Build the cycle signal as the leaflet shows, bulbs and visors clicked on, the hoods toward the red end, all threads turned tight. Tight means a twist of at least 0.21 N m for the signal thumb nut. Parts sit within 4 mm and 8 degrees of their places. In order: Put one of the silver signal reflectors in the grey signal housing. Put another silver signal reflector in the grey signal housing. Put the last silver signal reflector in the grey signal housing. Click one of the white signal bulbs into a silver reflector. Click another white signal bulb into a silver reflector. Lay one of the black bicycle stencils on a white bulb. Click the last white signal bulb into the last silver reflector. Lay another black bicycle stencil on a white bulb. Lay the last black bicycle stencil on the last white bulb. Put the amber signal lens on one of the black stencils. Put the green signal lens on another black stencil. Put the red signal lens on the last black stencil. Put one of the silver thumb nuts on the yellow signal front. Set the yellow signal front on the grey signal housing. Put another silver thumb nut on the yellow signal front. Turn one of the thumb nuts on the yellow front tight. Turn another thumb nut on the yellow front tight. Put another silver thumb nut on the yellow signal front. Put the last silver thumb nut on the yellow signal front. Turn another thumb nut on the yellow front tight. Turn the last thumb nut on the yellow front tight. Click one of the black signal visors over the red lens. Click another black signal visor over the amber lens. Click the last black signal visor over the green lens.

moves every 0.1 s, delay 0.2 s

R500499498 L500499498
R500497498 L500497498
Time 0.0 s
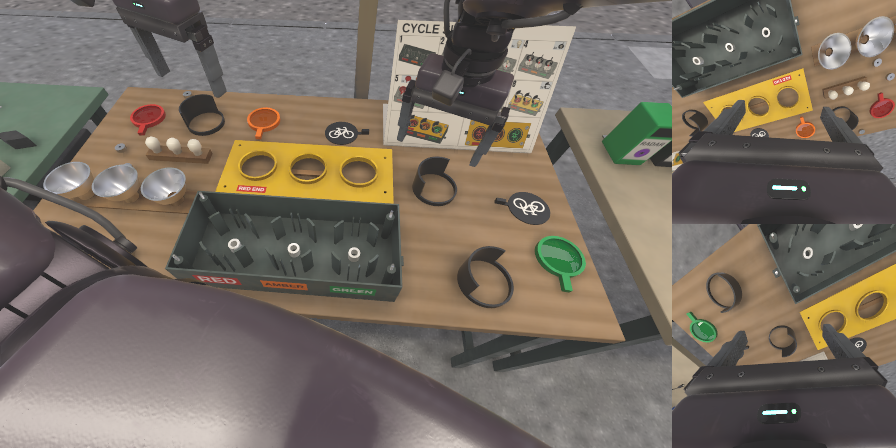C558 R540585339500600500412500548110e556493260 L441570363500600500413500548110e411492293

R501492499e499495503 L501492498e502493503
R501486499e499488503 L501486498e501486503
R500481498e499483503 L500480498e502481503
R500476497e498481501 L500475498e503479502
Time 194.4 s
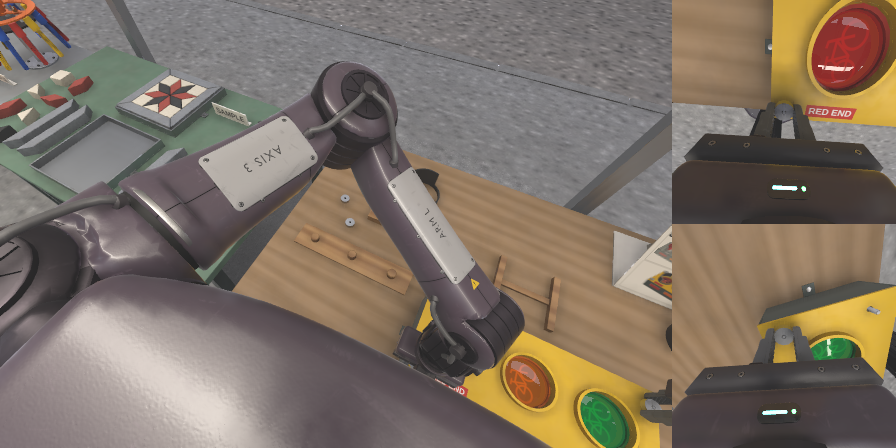C558 R643662249500600500421500438025e620553189 L537662269498600499575501434025e500553319

R498498499501552500500 L501499500499554498500e498501502
R498498499501552500500e501499502 L501499500499554498500e498503502
R498498499500550500500 L502499500499551498500e498501502
R498498499500546501500 L502499499499547499500e501499499
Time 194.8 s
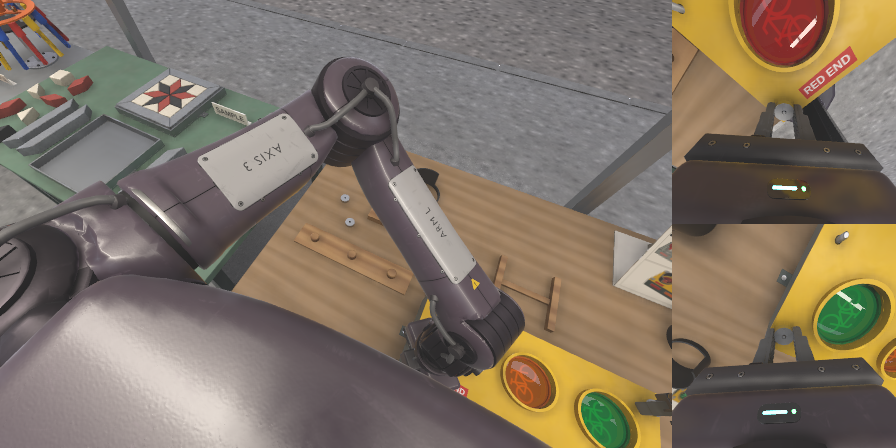C558 R643661249500600500401500513025e620553189 L537661269499600500501500400025e500552319

R498498499500541501500 L501499499499542499500e499501501
R498498499500535500500 L501499499499536499500
R498498499500530500500 L500499499500529499500e500500500
R498498500501525500500 L499499500500524499490e498505501
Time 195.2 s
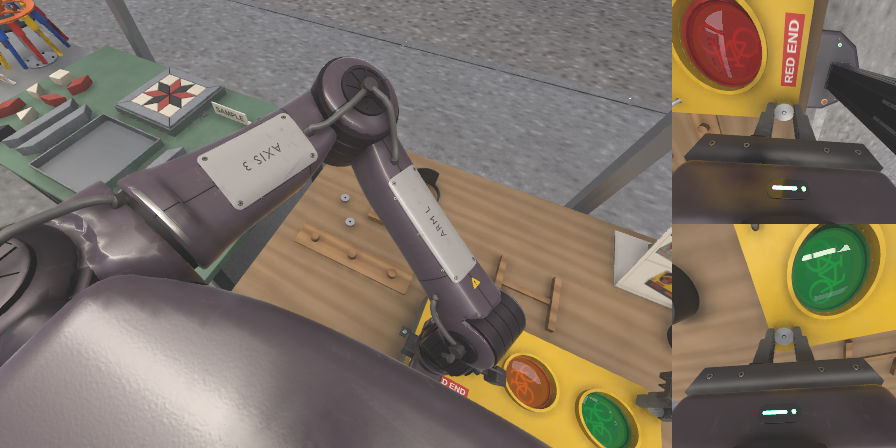C558 R643660248500600500429500571025e620553189 L537661269499600499439499421027e500552319

R499498500500517500500 L499499501500516499490
R499498500500508500490 L499499501500508500500e499502501
L499499501
hold
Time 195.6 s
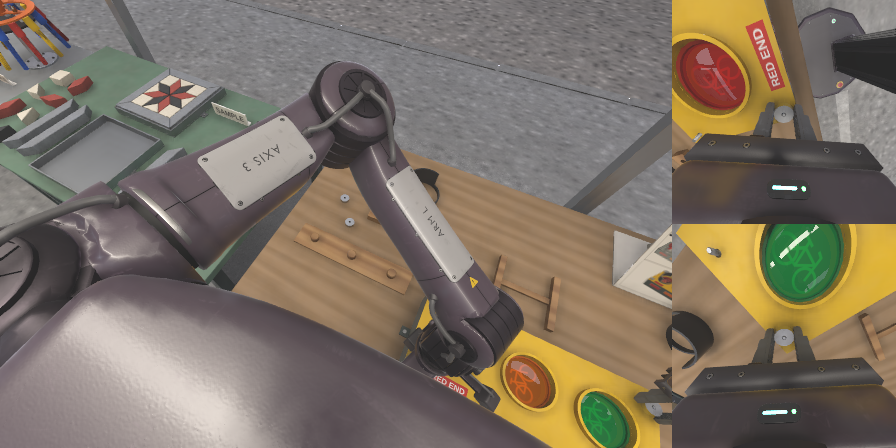C558 R643661248500600500453500588027e620553189 L537661269500600499419499442027e500554320

hold
hold
hold
R499499500500501500513 L499499501500500500513
hold
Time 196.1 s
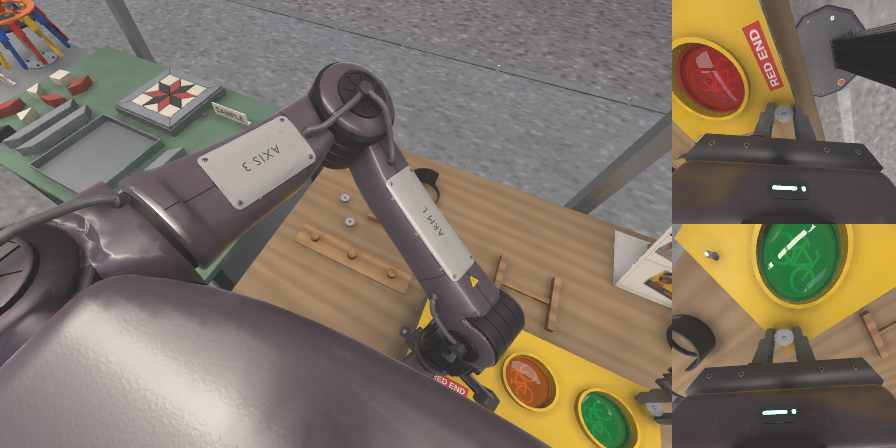C558 R643661249500600500454500589027e620553189 L537661269499600499418499443027e500554320

hold
hold
hold
hold
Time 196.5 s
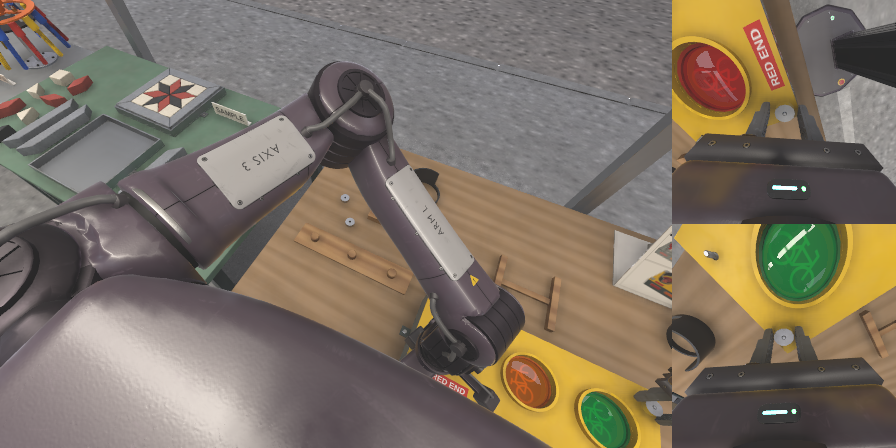C558 R643661249500600500454500589040e620553189 L538661269499600499418499443040e500554320

R498491499500500500510 L498493499
R498477499 L498481500
R495466503500493499500 L490474504
R489461510500482499500 L476473511500499500500
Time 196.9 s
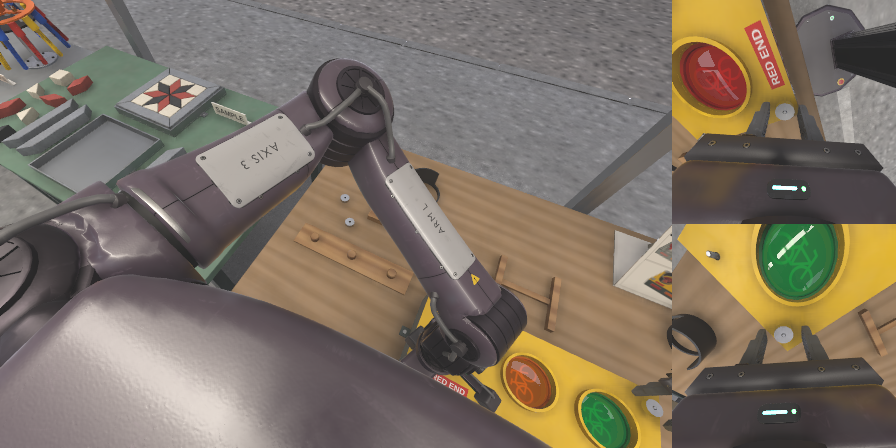C558 R643657248500600500454500589050e619552187 L537657269499600499418499443040e499552321

R482469518500471500500 L465480518
R478488523500462500500 L458492524500499500500
R477503526499457500500 L455501526
R477508527499456500500 L455505525500499500500
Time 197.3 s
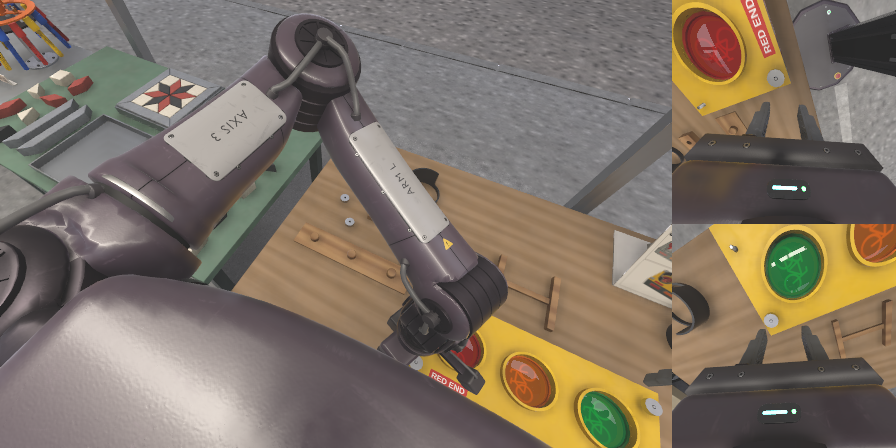C558 R637645256500600501422500562050e620551188 L524649277500600499419499442040e486545330

R477509526500456500500 L455506524501499500500
R476509525500456500500e504502527 L454506524501499500500
R476509524500456500500e503501529 L456505523
R476508526501456500500e502502531 L461504521500499500500e446504506
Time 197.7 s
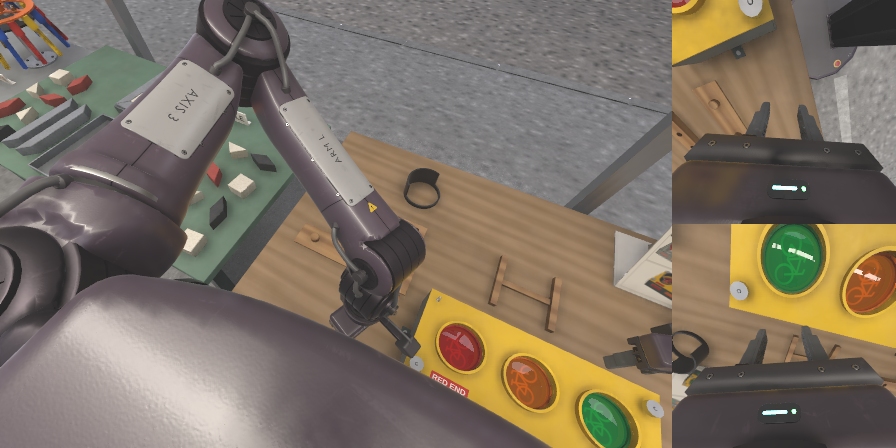C558 R627649268500600500400500499050e622553199 L504652288500600500420500440040e465543337

R476509526500456500500e501503532 L472503515e455510503
R477508527500456500500e499503535 L486502506
R477508526500456500500e498500533
R478509525501456500500
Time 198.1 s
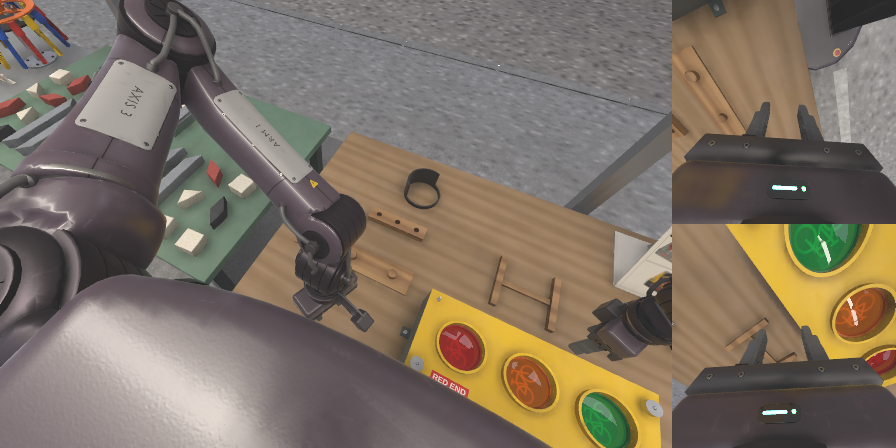C558 R618654280500600500423500436050e624554213 L493653295500600500420500440040e448545339

R478509525501456500500 L500499499
R476508525500456499500
R475508526500456499500
R476508526500456500500e488499536
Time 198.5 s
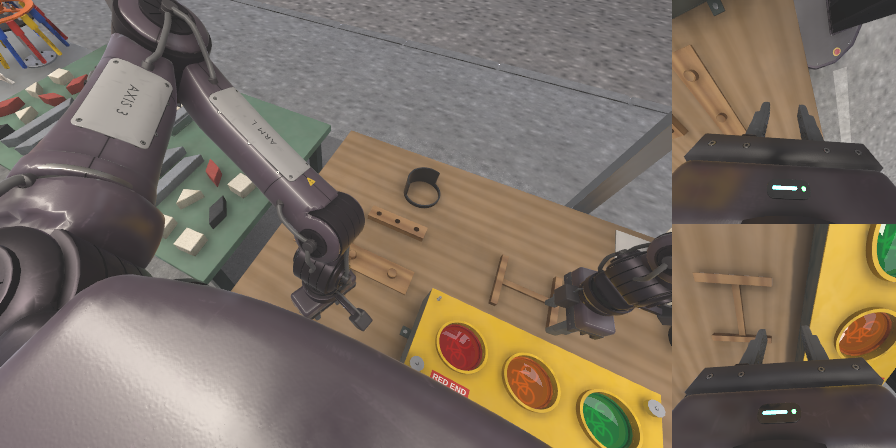C558 R607657292500600500481500402050e621553227 L493652295500600500420500440040e447545339

R477509526500456500500e485498537
R477508526501456500500
R476509525501456500500
R477509525500456500500
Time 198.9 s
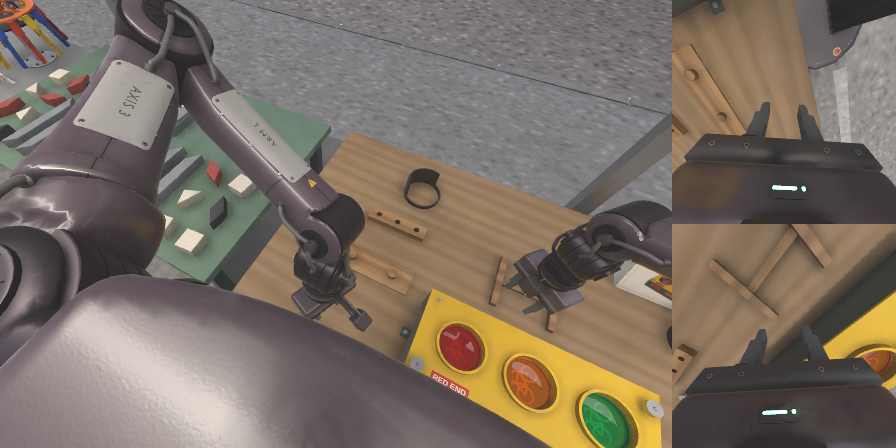C558 R598663304500600500548500412050e616555243 L493654295500600500420500440040e448546339

R477508527500456500500
R477508526500456500500
R477508525501456500500e472498534
R477508525501456500500
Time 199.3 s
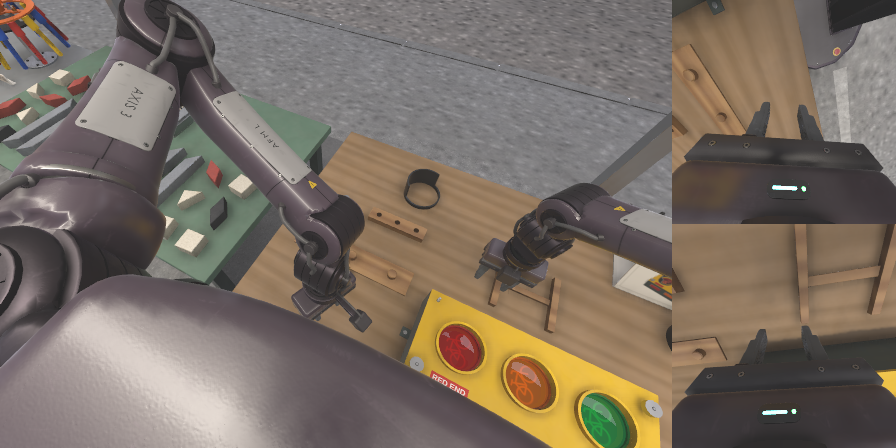C558 R588667316500600499593500462050e606555257 L493654294500600500420500440040e448546339

R477508525501456500500
R477508526500456500500e467511524
R479508524500458499500e470519518
R481508521501462500500e473520515
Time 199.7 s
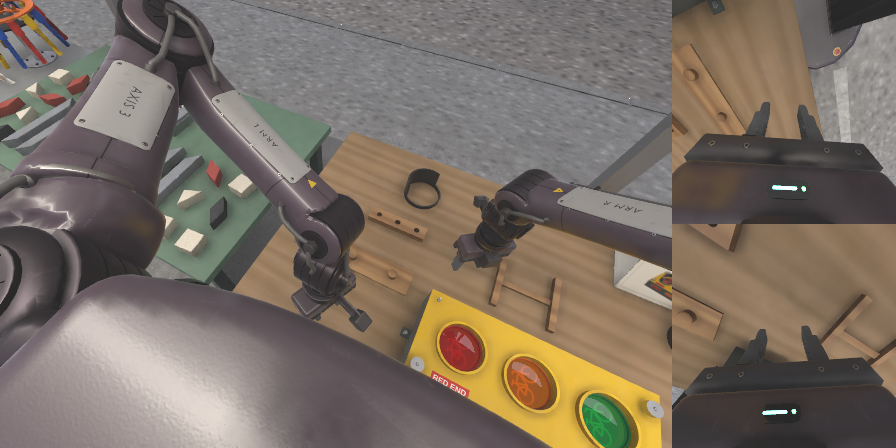C558 R578671328500600500596500530050e593555270 L493653294500600500420500440040e448545339

R486505515501473500500e478513511
R494501505500488500500
hold
R501500498
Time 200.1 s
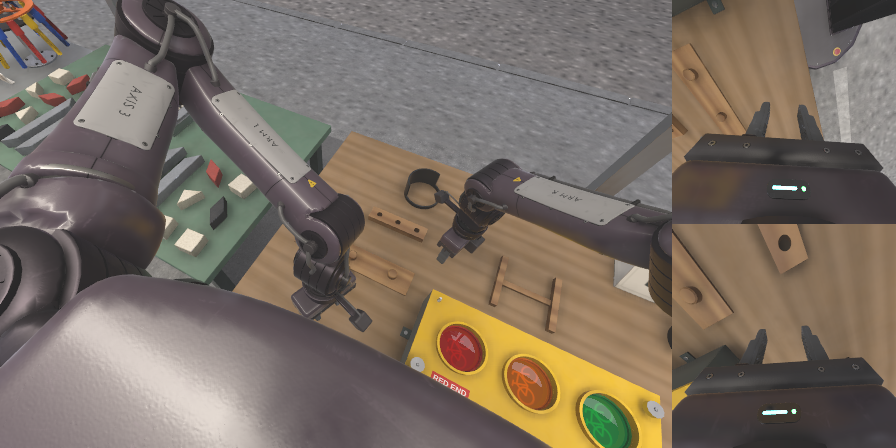C558 R572673335500600500576500565050e585560274 L493653294500600500420500440040e449545338

hold
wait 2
R500499498
R501499497 L501500498
R502499497
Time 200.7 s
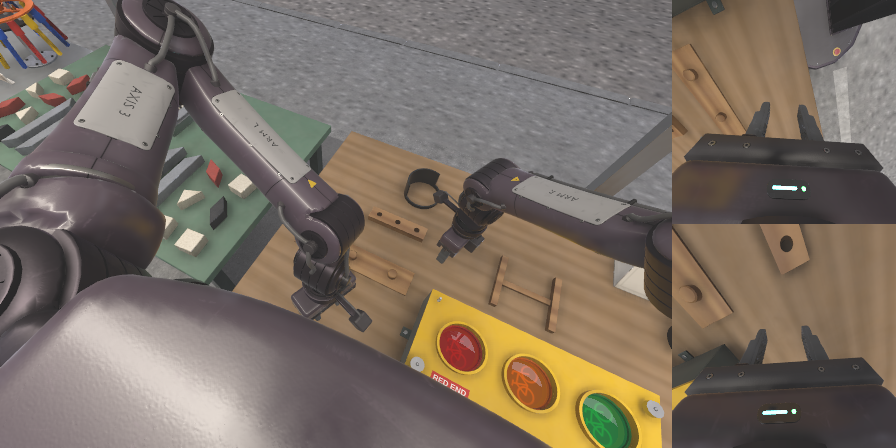C558 R572673335500600500576500565050e585561274 L493653294500600500420500440040e448545338

hold
hold
hold
B501500502
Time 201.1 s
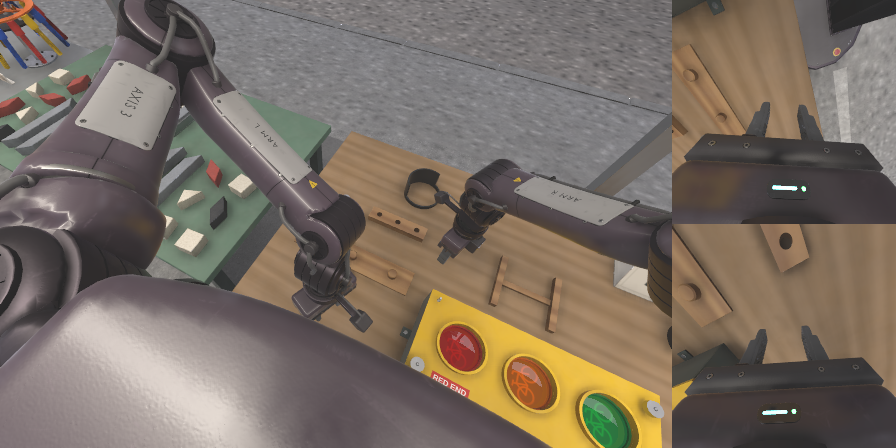C558 R573673335500600500576500565050e585561274 L493653294500600500420500440040e449545338

B504499511
B508497524
B512496537
B516495547
B520495556
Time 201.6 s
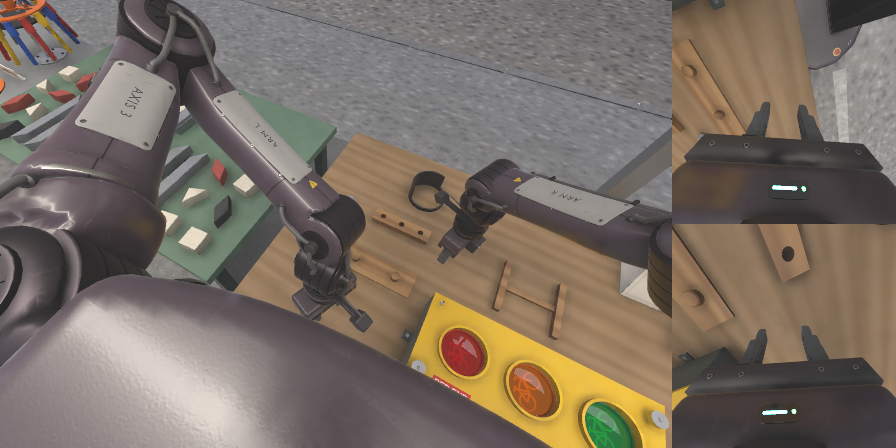C558 R573673335500600500576500565050e585561277 L494653295500600500420500440040e448545339

B523494564
B524494570
B525494573
L499499498 B525494573
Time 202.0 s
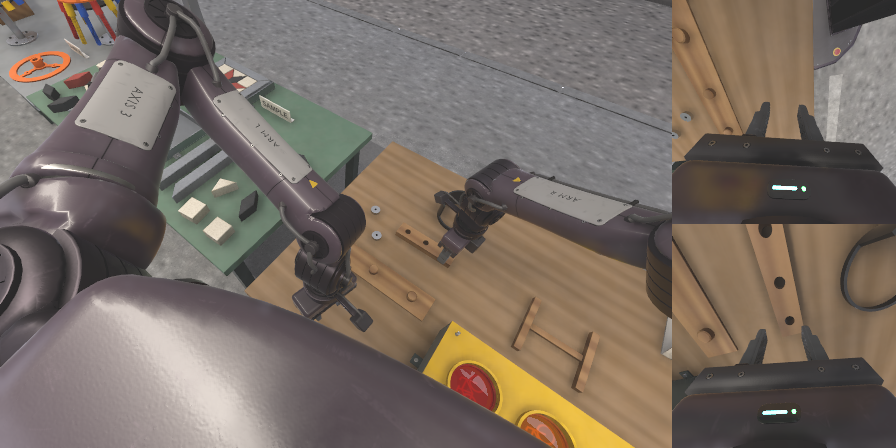C558 R572673335500600500576500565050e584561278 L493653294500600500420500440040e446545338

B524493570
B522494566
B520495560
B518495551
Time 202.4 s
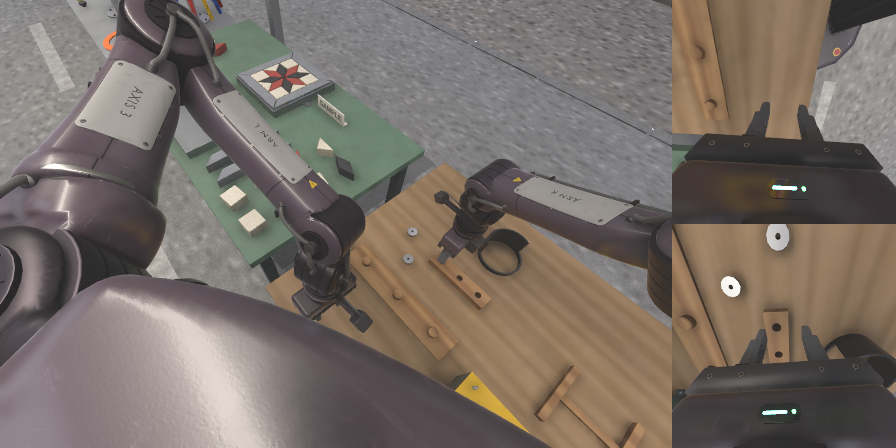C558 R572673334500600500576500565050e584560277 L493653294500600500420500440040e447545338

R499499498 B514496541
B510497530
B505498517
hold
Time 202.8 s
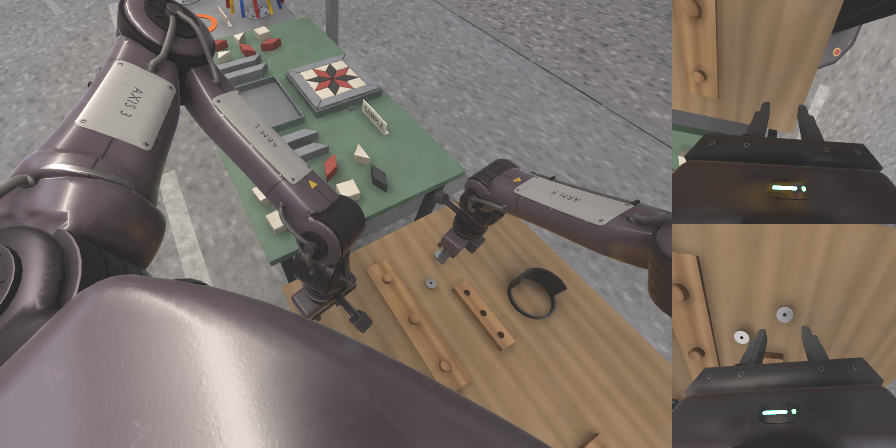C558 R572673334500600500576500565050e585560274 L493653294500600500420500440040e448545338

hold
hold
hold
hold
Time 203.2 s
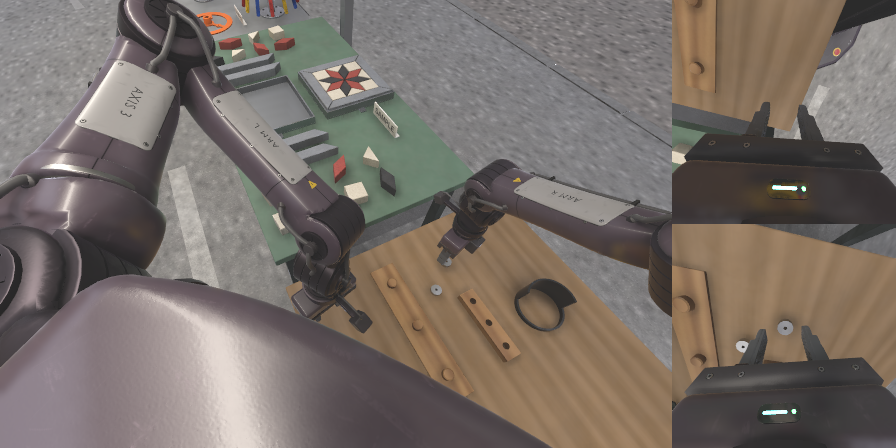C558 R572673334500600500576500565050e585560274 L493653294500600500420500440040e449545339

hold
hold
hold
hold
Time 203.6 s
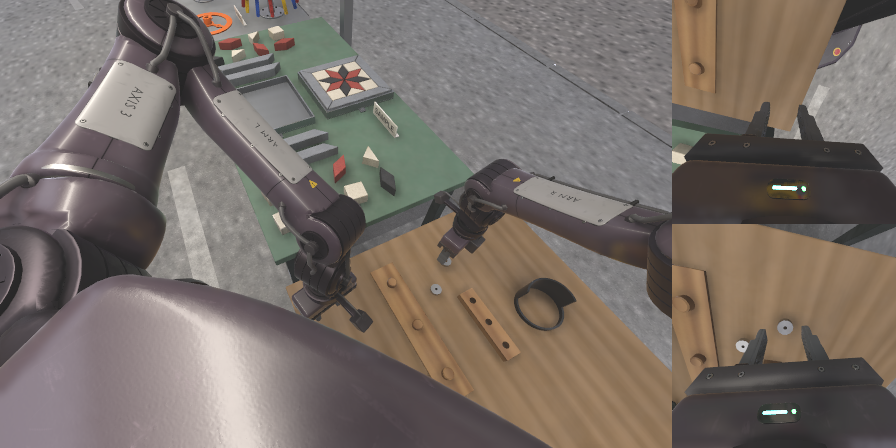C558 R572674334500600500576500565050e585561274 L493653294500600500420500440040e449545338

R502499497500486500500
R504499496500474500500e501499498
R502499497500481500500e500503499
hold
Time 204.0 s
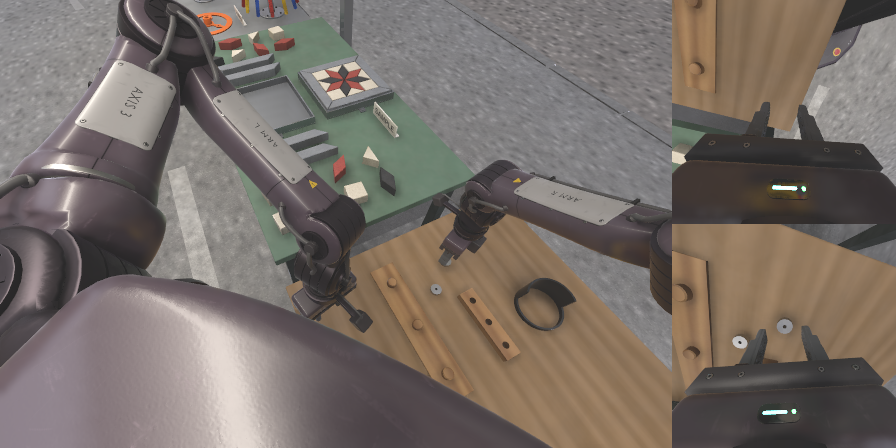C558 R573673334500600500562500579050e586560274 L493653294500600500420500440040e449545338

hold
hold
R501513498
R501527498501500501500e489527501
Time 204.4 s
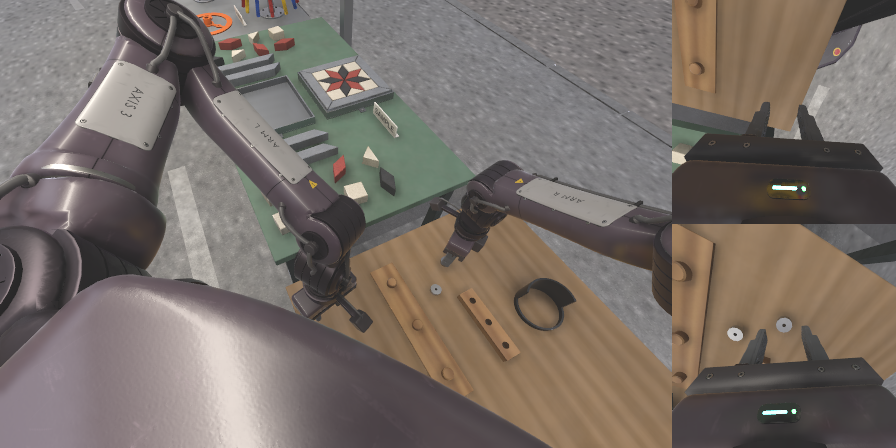C558 R573674334500600500558500582050e586560273 L493653294500600500420500440040e449545338

R500526498e489527500
R501517498e490518500
R501507498
R500501498
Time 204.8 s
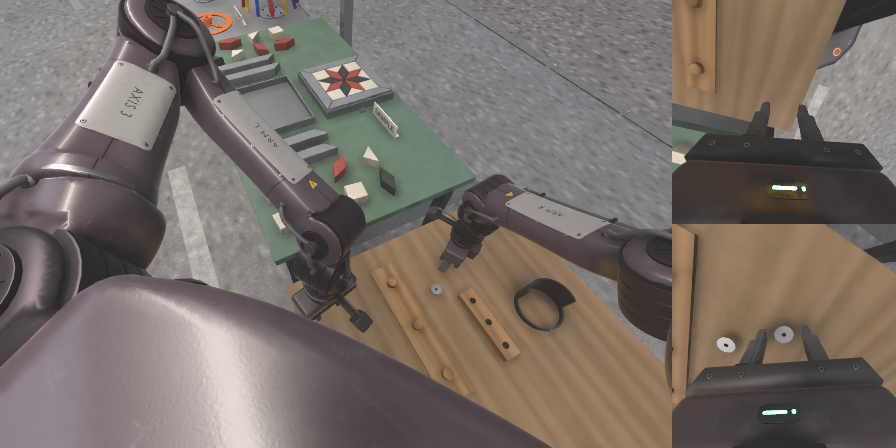C558 R574684334499600500557500582050e582569273 L493653294500600500420500440040e449545338

hold
R499499499500500500470
R500499499
hold
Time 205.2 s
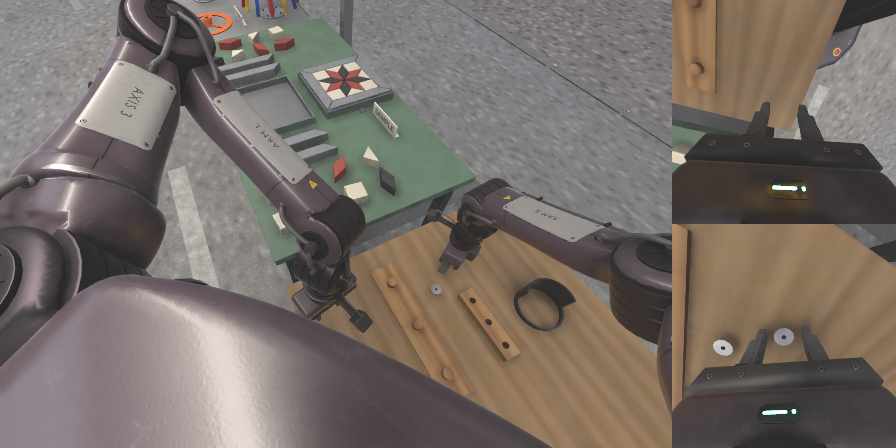C558 R574685334499600500558500582050e582570273 L493653294500600500420500440040e449545339

hold
hold
hold
hold
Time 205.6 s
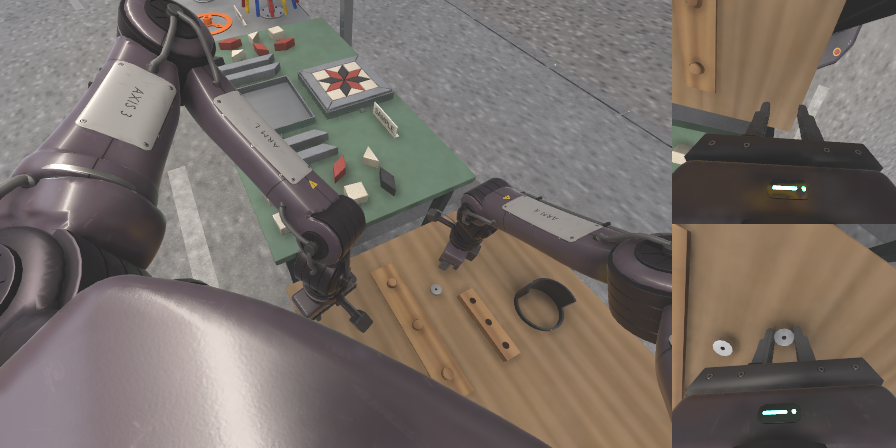C558 R574685334499600500557500582026e582570273 L493653294500600500420500440040e449545338

R500499498500500500492
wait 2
R503491489500501500500 L495502503500484500510e481514499
R507483477500502500500 L489504508500468500500e469518496
R513480465500503500500 L485505511500461500500e467510496
R516481455500503500500 L485506512501458500500e470506496
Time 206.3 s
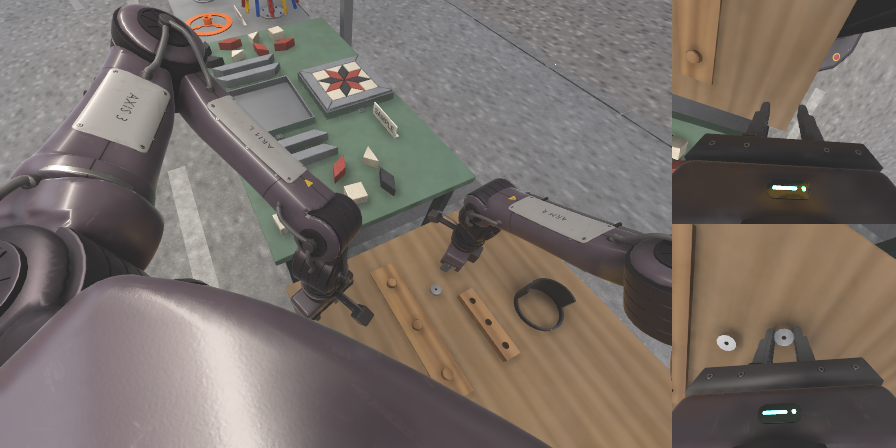C558 R575681329500600501559500581026e589566270 L491655296500600499437499422040e442550338

R518482451500504500500 L486506512501456500500e473506493
R517484450499504501500 L486506511500456500500e472506492
R517484451499504501500 L485506512500456500500e473505491
R517484452500503500500 L484506513501456500500e476503491
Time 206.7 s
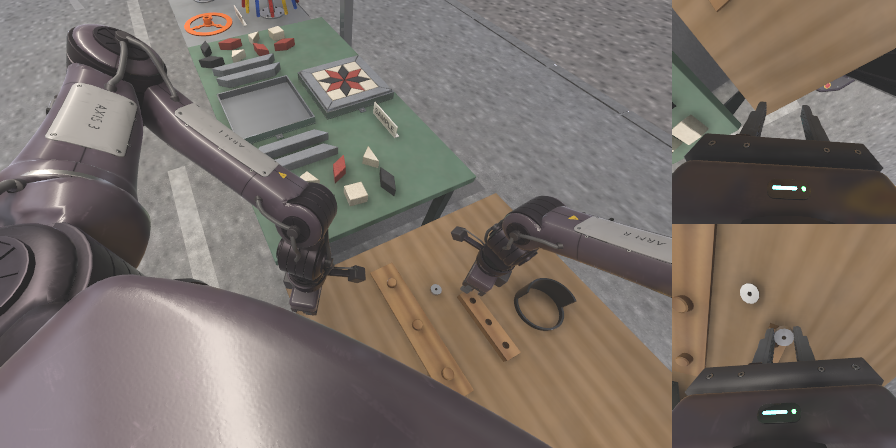C558 R582673309500600501563500577026e608557255 L484657302500600499499499400050e428552335

R516484452500503500500e525491457 L484506513501456500500e477504490
R516484451499504500500e522496452 L485506512500456500500e478502491
R517484451499504500500 L485506512500456500500
R518484451500504500500 L485506512501456500500
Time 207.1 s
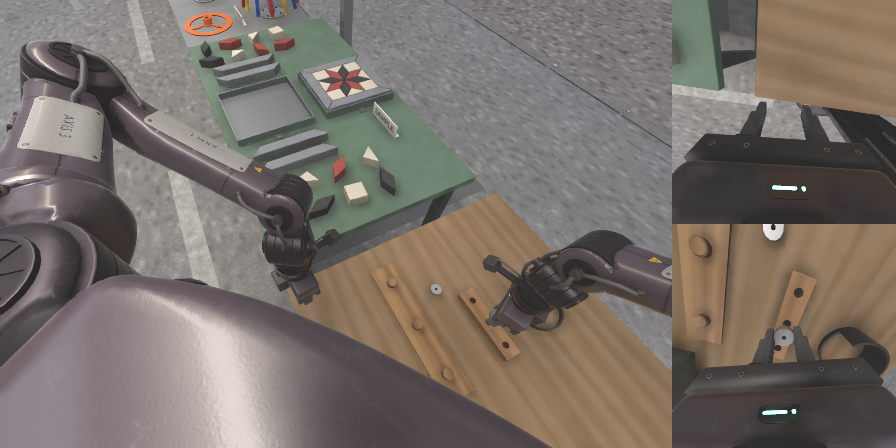C558 R590666287500600501568500574026e620553234 L478660309500600500563500422050e417554331

R517484451499504500500e510498444 L484506512501456500500
R517484452499504500500e505501441 L484506512500457500500
R518485452500503500500e499498440 L485506512500457500500
R517484452500503500500e493497439 L485506513500456500500
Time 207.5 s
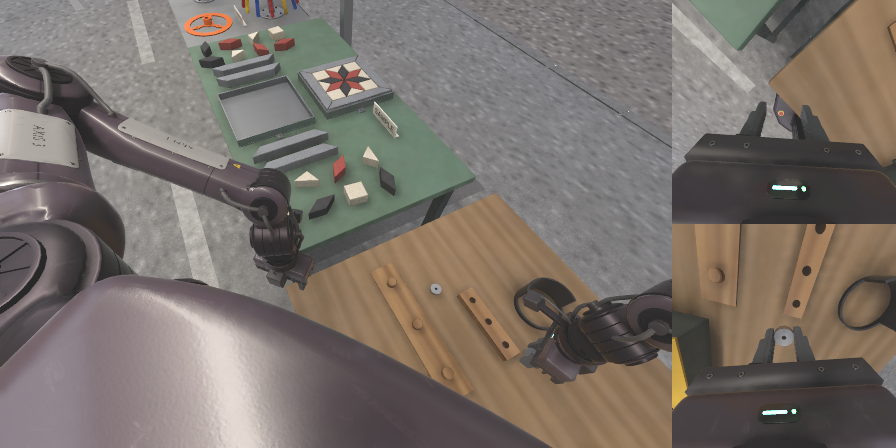C558 R597659266500600500572500569026e624551208 L471663315500600500598500479050e408555326

R517484451499504500500e487499438 L484506512500456500500
R517484452499504500500e480502439 L484506512501456500500
R515486456500504500500 L484506513501456500500
R512488463500503500500 L484506513500456500500
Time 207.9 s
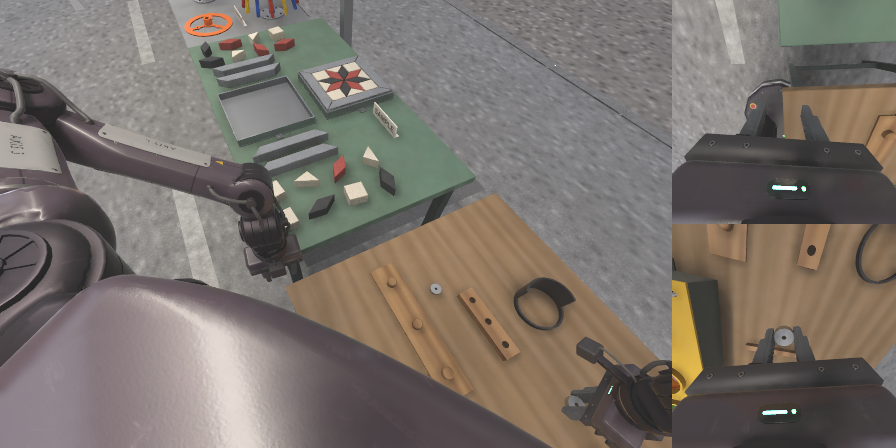C558 R605652245499600500575500566026e617551179 L464666321500600500589500546050e402555322

R507493478 L484506513500456499500
L484506513500456499500
L484507513500456500500
L485507513500457500500e497498497
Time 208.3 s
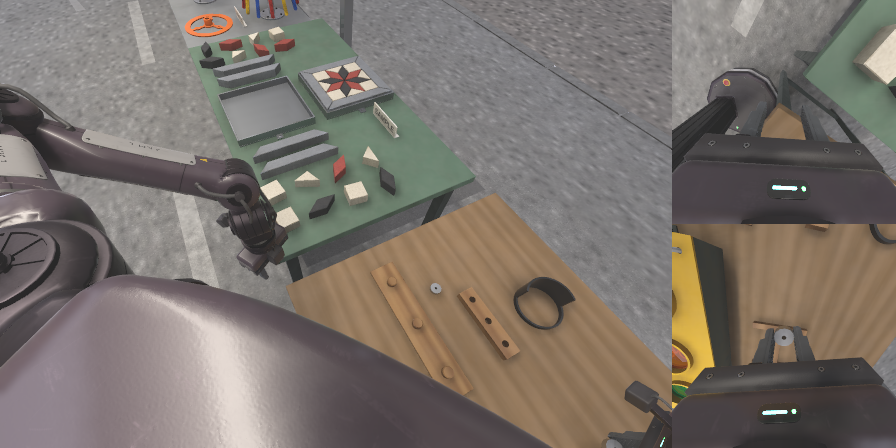C558 R609649235499600501577500564026e610552167 L458669327500600500539500592050e398556318

L485506512500456500500
L485505512500457500500
L485505510500460500500
L487504509500466500500
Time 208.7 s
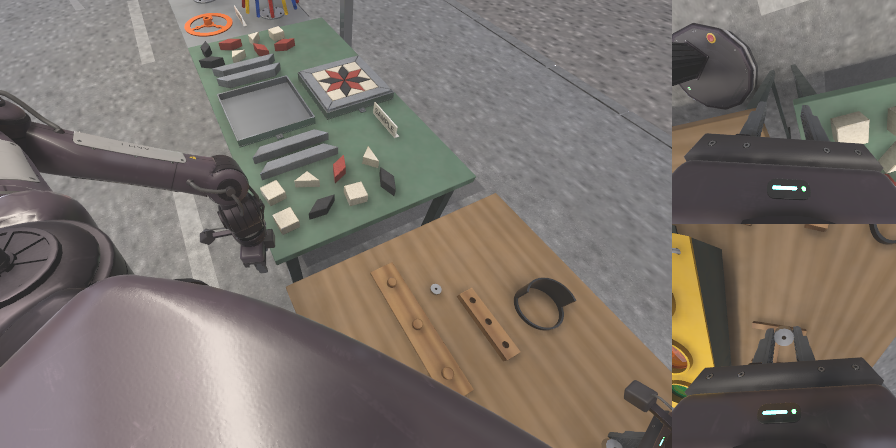C558 R608649235499600500577500564026e610551166 L451672333500600500473500596050e396556315

L493502505500480500500
L498501501
hold
L500499499
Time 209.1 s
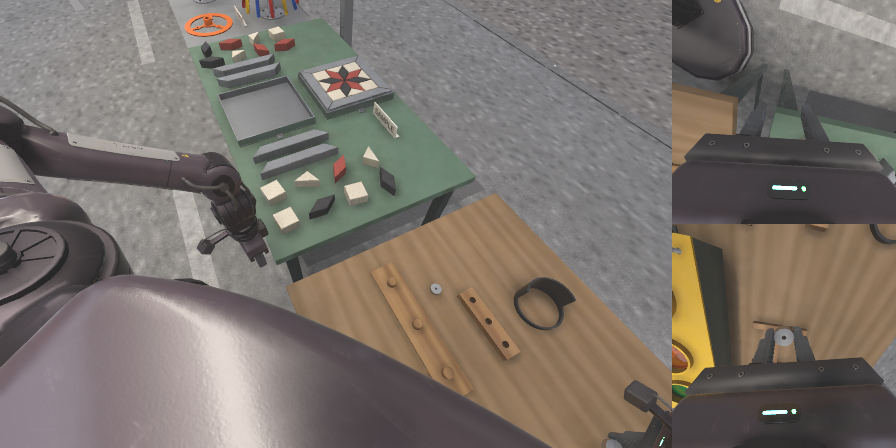C558 R608649235499600500577500564026e610551167 L448673336500600500443500582050e395556314

hold
B500500495
B500499486
B500498476
B499497466
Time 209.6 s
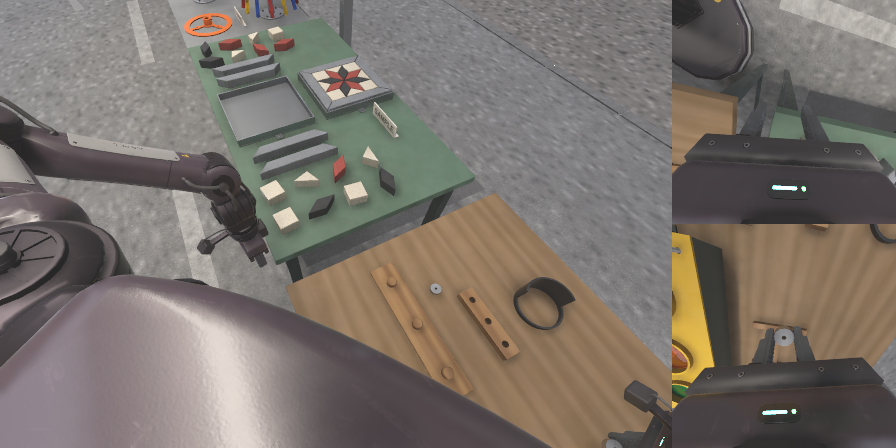C558 R609649235499600500577500564026e610551166 L448673336500600500444500583050e396556315

B499497458
B499496450
B499496443
B499495436
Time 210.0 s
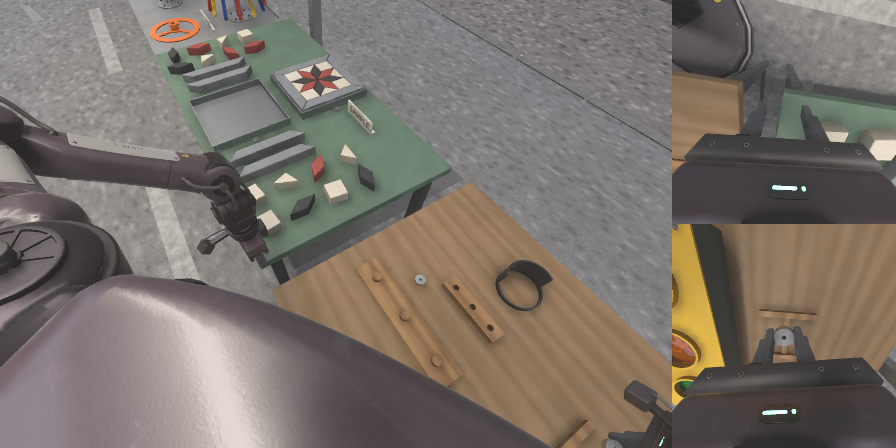C558 R608649235499600500577500564026e609551164 L448673336500600500444500583050e397556316

B499495431
B499495427
B499495424
B499494422
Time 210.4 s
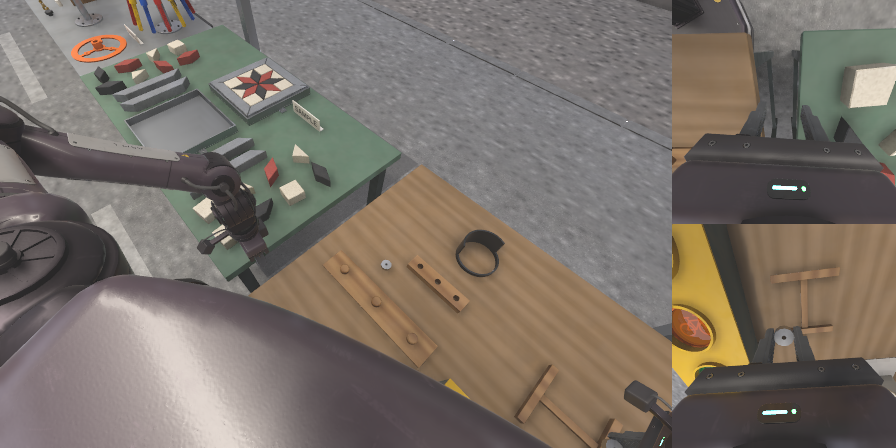C558 R608649235499600500577500564026e609551163 L448673336500600500444500583050e398556317

B499494422
B498494423
B498495426
B499495429
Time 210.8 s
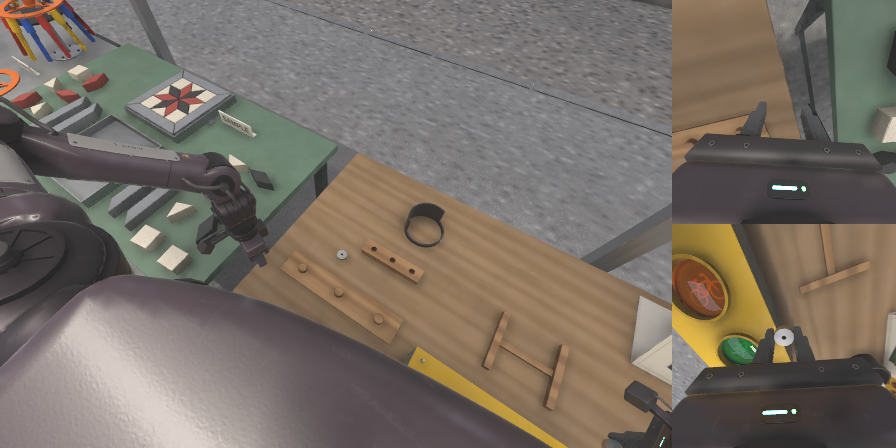C558 R608649235499600500577500564026e609551163 L448673336500600500444500583050e398556317

B499495433
B499495438
B499496445
B499497453
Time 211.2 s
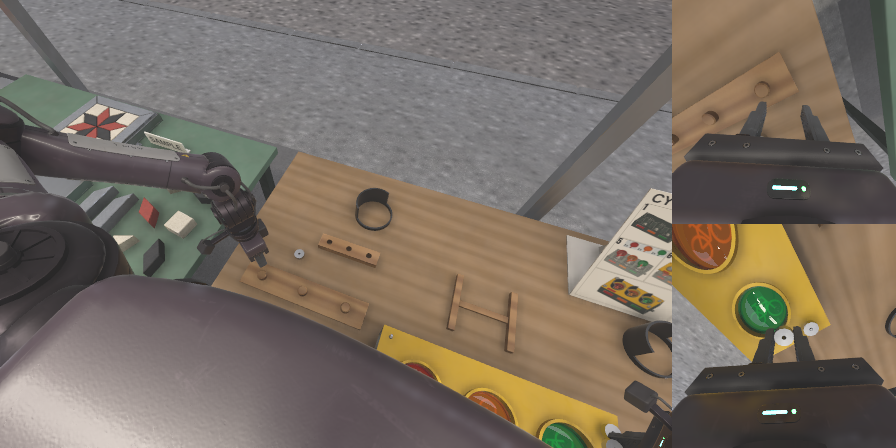C558 R608649235499600500577500564026e609551164 L448673336500600500444500583050e397556316

B500497462
B500498471
B500499480
B500499489
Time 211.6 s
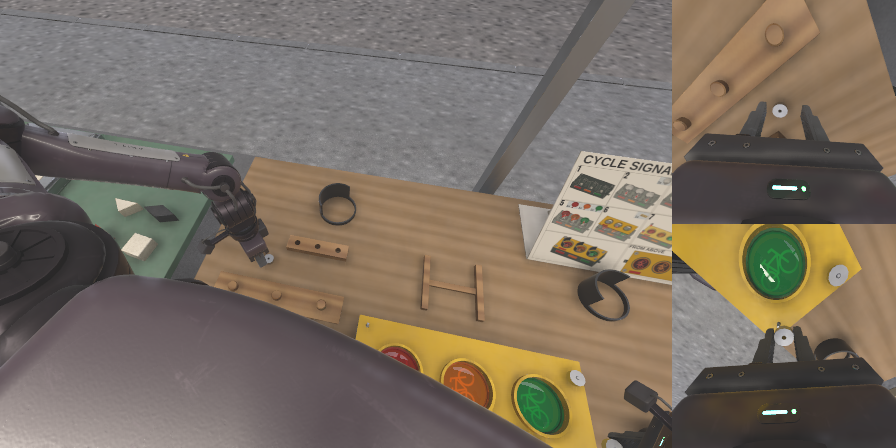C558 R608649235499600500577500564026e610551166 L448673336500600500444500583050e396556316

hold
hold
hold
hold
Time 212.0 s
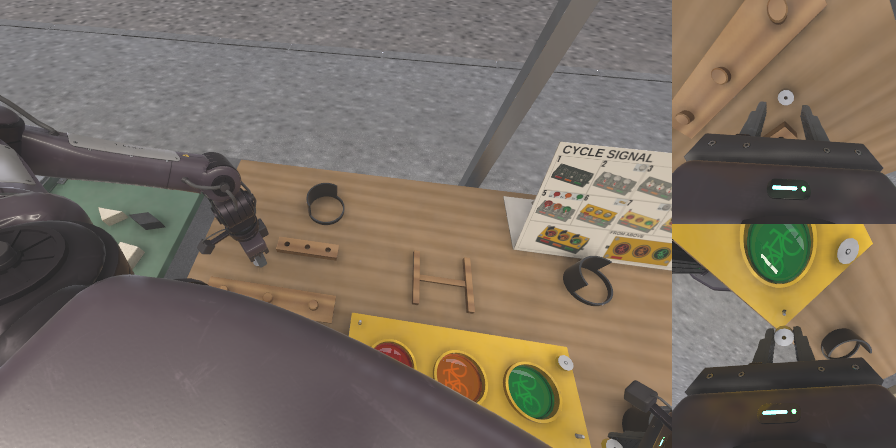C558 R608649235499600500577500564026e610551167 L448673336500600500444500583050e395556314

R496509504 L497500499500485500500
R493517508 L495500499500470500500
R494517507 L494500499500465500500
R497513504 L494499499501468500500
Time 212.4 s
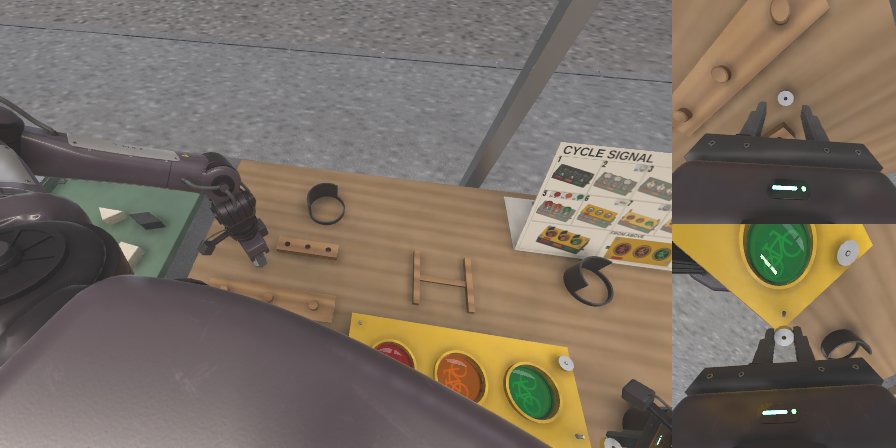C558 R607652236499600500577501564026e613551171 L447673336500600500431500573050e394556314

R498507500 L496499499501481500500
L499499498500494500500
L500499499500499500500
hold
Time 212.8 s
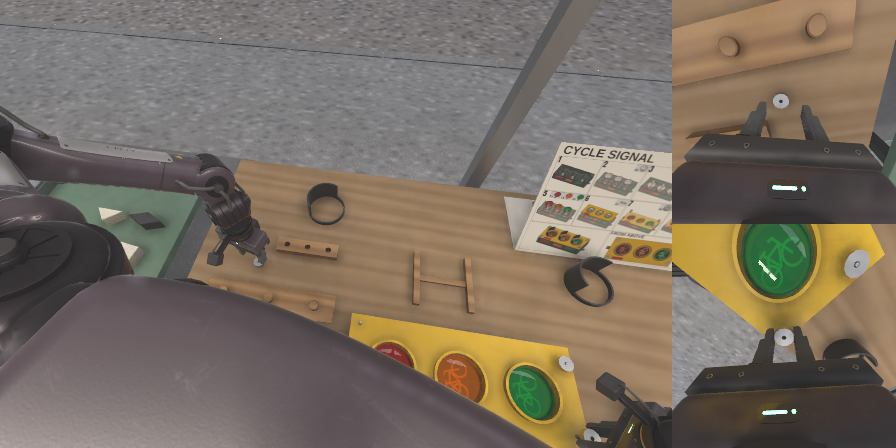C558 R606656238499600500577500564026e614551173 L445673336500600500409500542050e393556312

L500500500
hold
hold
hold
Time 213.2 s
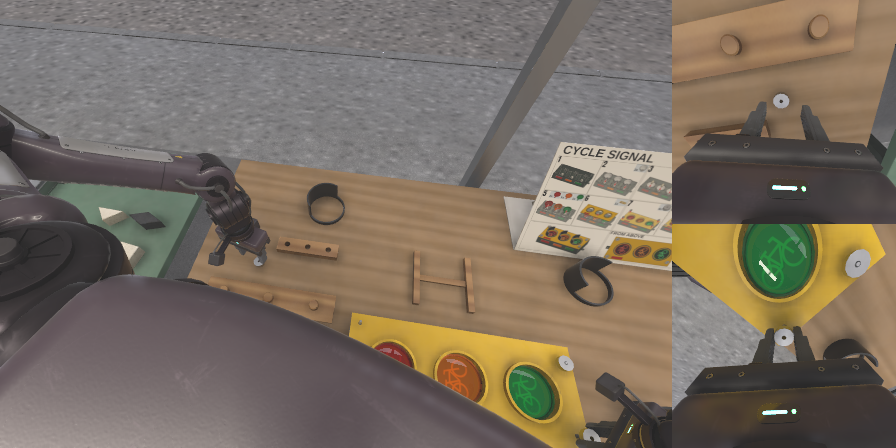C558 R606656238499600500577500564026e614551173 L446673336500600500409500542050e393556312

hold
hold
R499500500
hold
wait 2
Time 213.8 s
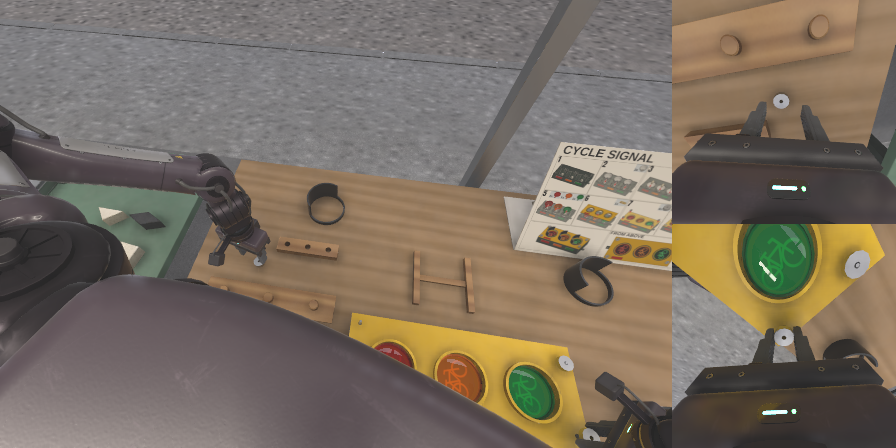C558 R606656238499600500577500564026e615551174 L446673336500600500409500542050e393556312

hold
R500500499
R500502499
R500504499
R500505499
R500505498
